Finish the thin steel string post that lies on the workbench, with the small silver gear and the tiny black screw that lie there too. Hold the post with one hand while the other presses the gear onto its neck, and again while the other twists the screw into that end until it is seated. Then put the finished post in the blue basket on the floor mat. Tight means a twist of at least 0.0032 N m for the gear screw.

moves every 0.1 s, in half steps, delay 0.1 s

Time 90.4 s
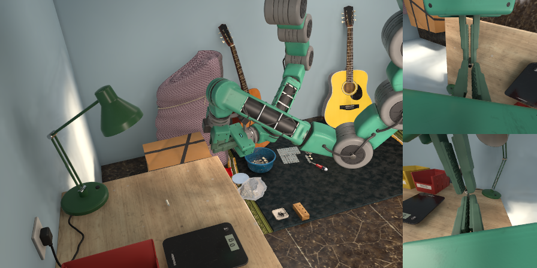C531 R489664500411499454458462583004e587629606 L494663502482593533517536408010e590641460

hold
hold
hold
hold
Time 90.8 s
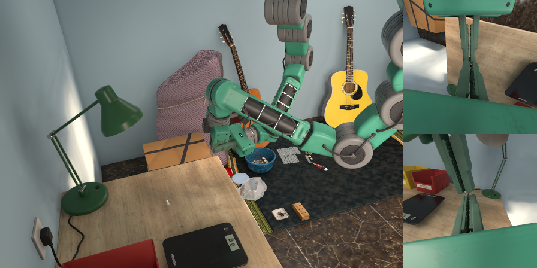C531 R489663500411499454458463583004e587629606 L494663502482593533517536408005e590641460

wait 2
L500500500492542515500
L500500500485584531500
L500500500478610540500
L500500500478612540500
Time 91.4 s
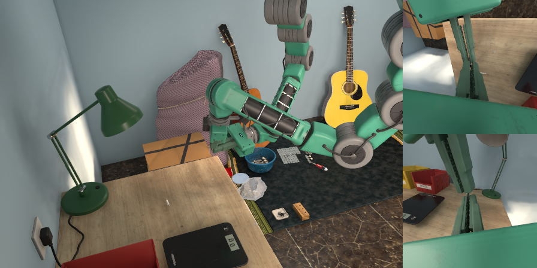C531 R489664500411499454458462583004e587629606 L494663502482593533489532406005e590641460

L500500500478612540500
L500500500478614540500
L500500500478612540500
L500500500478614540500
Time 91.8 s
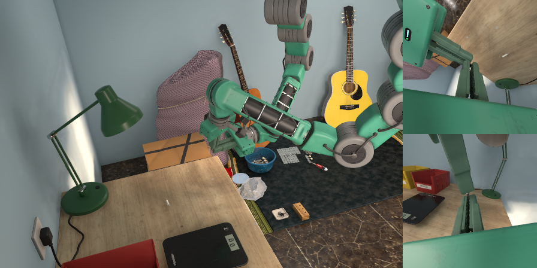C531 R489664500411499454458462582004e587629606 L494663502482593533421506439005e590640460

L500500500478612540500
L500500500478612540500
L500500500478612540500
L500500500478612540500
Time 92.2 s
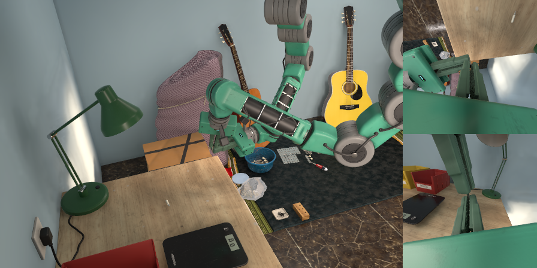C531 R489664500411499454458463582004e587629606 L494663502482593533404477512005e591639460

L500500500478612540500
L500500500478612540500
L500500500478612540500
L500500500478614540500
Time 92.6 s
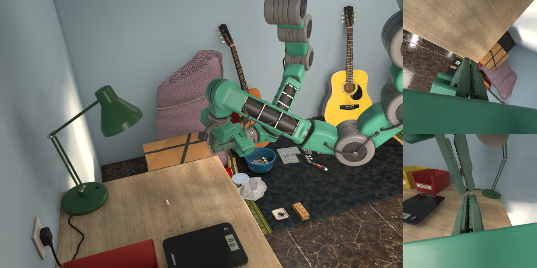C531 R489664500411499454458463583004e587629606 L494663502482593533448463577005e591638460

L500500500478614540500
L500500500478612540500
L500500500477612542500
L500500498480612540500
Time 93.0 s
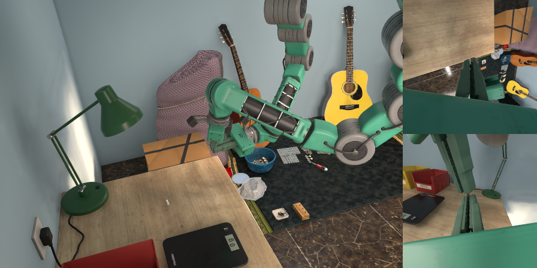C531 R489664500411499454458463583004e587629606 L494663502482593533527473592005e591638460

L500500500478612540500
L498500498478612540500
L498500500477614542500
L500500500478614540500
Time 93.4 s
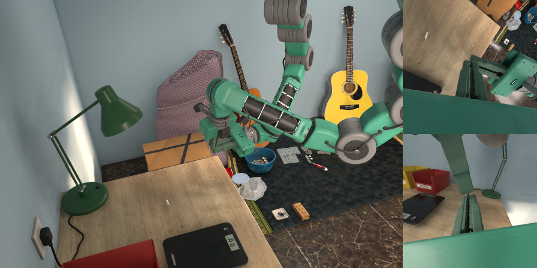C531 R489664500411499454458462583004e587629606 L494663502482593533588500548005e591637460

L500500500478612540500
L500500500478612540500
L500500500478612540500
L500500500480606538500
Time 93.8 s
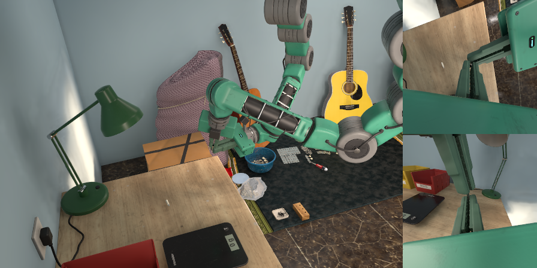C531 R489664500411499454458462582004e587629606 L494663502482593533592528472005e592636460

L500500500487572525500
hold
hold
hold
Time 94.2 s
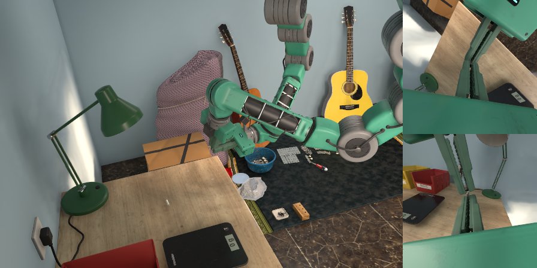C531 R489664500411499454458462582004e587629606 L494663502482593533561537430005e592635460

L500500500500500502510
L498500500500500502506
hold
hold
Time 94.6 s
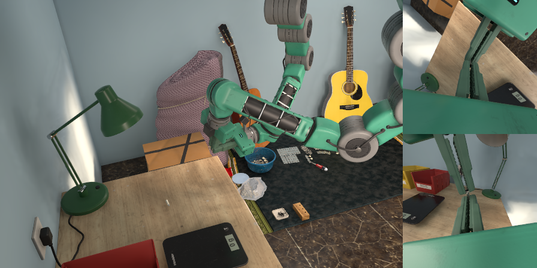C531 R489664500411499454458462582004e587629606 L494663502482593533560537430005e592635459

hold
hold
L502500500
L502496498
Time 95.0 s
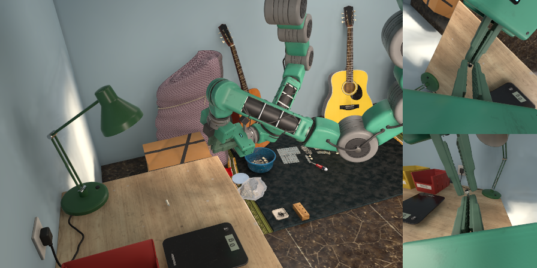C531 R489664500411499454458462582004e587629606 L493663502481592533561537430012e592635459

L502494498500494496497
L500494498508458485500
L500498500515418469500
L500500500522392462500
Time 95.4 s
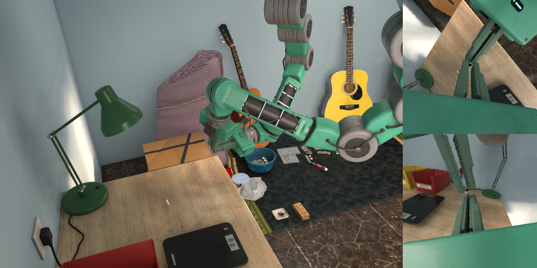C531 R489664500411499454458462583004e587629606 L494662501482593533574535443008e592635460

L500500500522388460500
L500500500522388460500
L500500500522388460500
L500500500522388460500
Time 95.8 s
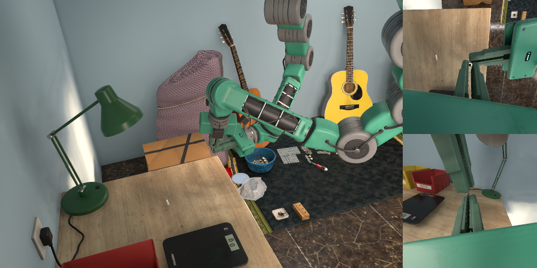C531 R489664500411499454458462583004e587629606 L494662502482593533598513516008e592636460

L500500500522388460500
L500500500522386460500
L500500500520388460500
L500500500522386460500
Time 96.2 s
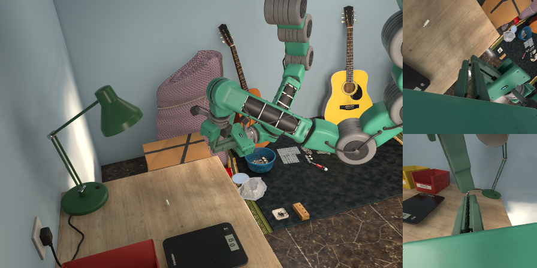C531 R489664500411499454458462583004e587629606 L494662501482593533559483579008e591637460

L500498500522386460500
L500500500523386458500
L500500500523388458500
L500500500522388460500
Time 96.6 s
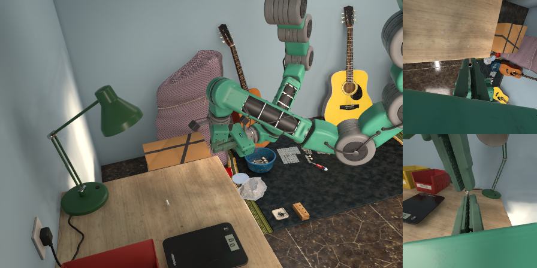C531 R489664500411499454458462583004e587629606 L494662501482593533481464591008e591638460

L500500500522388462500
L500502500522388460500
L500500502522388460500
L500500500523386458500
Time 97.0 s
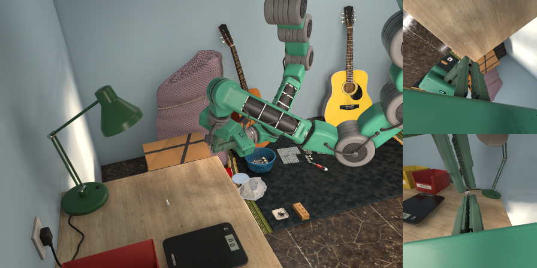C531 R489664500411499454458462583004e587629606 L494662501482593533412470536008e591639460

L500498500523386458500
L500500500522388460500
L500500500520388460500
L500502500520388460500
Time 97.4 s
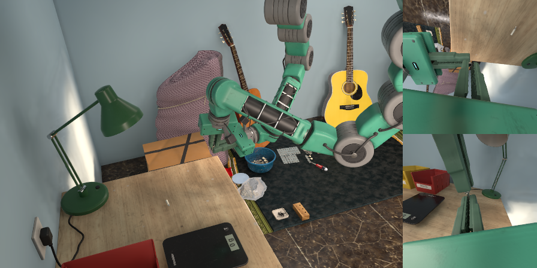C531 R489664500411499454458462583004e587629606 L494662501482593533405492469008e590640460

L500500500522388460500
L500500500522388460500
L500500500522388460500
L500500500522386460500
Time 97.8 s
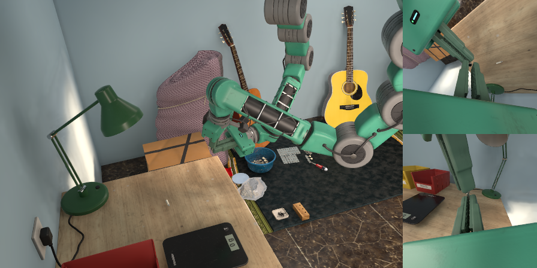C531 R489664500411499454458462583004e587629606 L494662501482593533455522413008e590640460

L500500500522394462500
L500502500515430475500
L498502502
L500504502500494498500
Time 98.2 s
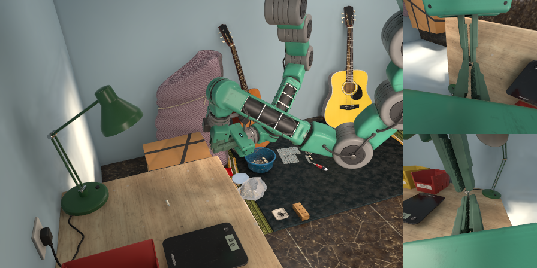C531 R489664500411499454458462583004e587629606 L494662501482593533517536408008e590641460

L500504502
L500502500
hold
hold
L500500500500500500492
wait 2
